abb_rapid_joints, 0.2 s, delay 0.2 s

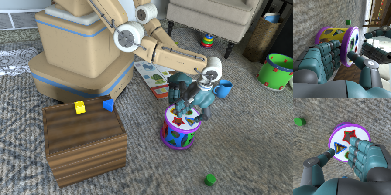R joints 64 13 46 17 -86 -149, 709 -191 225, -4 7 -100, -92 39 6, 45, tips 0 -37 180, 43 34 183, 14 34 183, -14 34 183, -43 34 183. L joints 47 -1 39 75 -46 76, 643 -82 159, 33 -80 -50, 18 -46 87, 26, tips 0 32 181, 43 -19 183, 14 -19 183, -14 -19 183, -43 -19 183. Torso joints 60. Camera 684 -883 882, -21 71 -67, 92 37 10
T_ROB_R: MoveAbsJ [64.0,12.9,45.8,16.5,-86.4,-148.6], vmax, fine, tool0;
T_ROB_R: g_MoveTo 45.4;
T_ROB_R: Set_thumb [0.0,-37.3,180.1];
T_ROB_R: Set_index [42.7,33.9,183.4];
T_ROB_R: Set_middle [14.2,33.9,183.4];
T_ROB_R: Set_ring [-14.2,33.9,183.4];
T_ROB_R: Set_little [-42.7,33.9,183.4];
T_ROB_L: MoveAbsJ [46.9,-0.8,38.8,74.6,-45.7,75.8], vmax, fine, tool0;
T_ROB_L: g_MoveTo 25.5;
T_ROB_L: Set_thumb [0.0,31.9,180.6];
T_ROB_L: Set_index [42.7,-19.4,183.2];
T_ROB_L: Set_middle [14.2,-19.4,183.2];
T_ROB_L: Set_ring [-14.2,-19.4,183.2];
T_ROB_L: Set_little [-42.7,-19.4,183.2];
Set_torso [59.7];

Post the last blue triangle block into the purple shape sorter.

T_ROB_R: MoveAbsJ [51.4,17.8,75.2,24.7,-102.3,-129.4], vmax, fine, tool0;
T_ROB_R: g_MoveTo 47.2;
T_ROB_R: Set_thumb [0.0,-38.2,180.1];
T_ROB_R: Set_index [42.7,34.4,183.4];
T_ROB_R: Set_middle [14.2,34.3,182.9];
T_ROB_R: Set_ring [-14.2,34.3,182.9];
T_ROB_R: Set_little [-42.7,34.4,183.4];
T_ROB_L: MoveAbsJ [47.2,-0.8,38.1,74.8,-45.5,75.5], vmax, fine, tool0;
T_ROB_L: g_MoveTo 10.7;
T_ROB_L: Set_thumb [0.0,25.3,179.1];
T_ROB_L: Set_index [42.7,-18.7,182.8];
T_ROB_L: Set_middle [14.2,-19.2,182.8];
T_ROB_L: Set_ring [-14.2,-19.1,182.8];
T_ROB_L: Set_little [-42.7,-18.7,182.8];
